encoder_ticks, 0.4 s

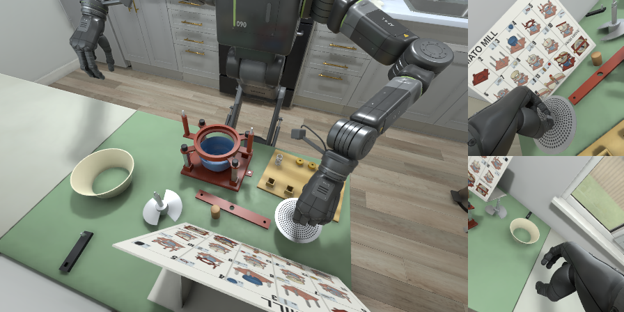R joints 122 88 -111 125 71 -66 41, 413 -373 231, 0 0 -100, 100 -1 0, 34, tips 15 22 124, 24 71 125, 7 71 125, -10 40 66, -22 39 60. L joints 76 52 -86 83 65 -44 25, 598 288 72, 1 0 -100, -97 25 0, 0, tips 15 -36 124, 16 -58 126, 7 -44 64, -10 -42 57, -22 -41 52. Torso joints 272. Base. Camera 866 191 562, -62 -19 -76, -32 95 3
3432,3055,782,3471,2858,1295,2517,34,15,22,124,24,71,125,7,71,125,-10,40,66,-22,39,60,2912,2637,1072,2992,2792,1543,2327,0,15,-36,124,16,-58,126,7,-44,64,-10,-42,57,-22,-41,52,272,0,0,2048

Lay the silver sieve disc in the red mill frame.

3433,3055,784,3471,2859,1293,2516,34,15,22,124,24,71,125,7,71,125,-10,40,66,-21,39,59,3005,2667,1096,3178,2753,1375,2494,0,17,-51,119,19,-43,120,7,-45,63,-11,-43,57,-22,-42,51,271,0,0,2048
